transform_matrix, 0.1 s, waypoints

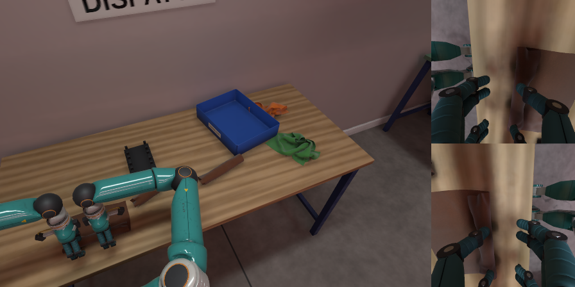R 390 -42 63, -9 0 -100, -100 1 9, 45, tips 0 -32 146, 12 31 147, -12 30 147. L 394 61 64, -9 0 -100, 100 0 -9, 44, tips 0 31 145, 12 -30 147, -12 -30 147. Base. Camera -136 -221 977, 63 -28 -72, -39 -92 1
right matrix: -0.010 -0.996 -0.090 0.390 -1.000 0.011 -0.002 -0.042 0.002 0.090 -0.996 0.063; gripper: 0.045; thumb: 0.000 -0.032 0.146; index: 0.012 0.031 0.147; middle: -0.012 0.030 0.147
left matrix: 0.002 0.996 -0.088 0.394 1.000 -0.002 -0.001 0.061 -0.001 -0.088 -0.996 0.064; gripper: 0.044; thumb: 0.000 0.031 0.145; index: 0.012 -0.030 0.147; middle: -0.012 -0.030 0.147
base: 0.000 0.000 0.000

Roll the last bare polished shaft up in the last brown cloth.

right matrix: -0.009 -0.995 -0.097 0.403 -1.000 0.010 -0.002 -0.043 0.003 0.097 -0.995 0.068; gripper: 0.032; thumb: 0.000 -0.025 0.145; index: 0.012 0.024 0.146; middle: -0.012 0.024 0.146
left matrix: 0.003 0.995 -0.102 0.407 1.000 -0.002 0.005 0.062 0.004 -0.102 -0.995 0.069; gripper: 0.036; thumb: 0.000 0.026 0.145; index: 0.012 -0.025 0.147; middle: -0.012 -0.025 0.147
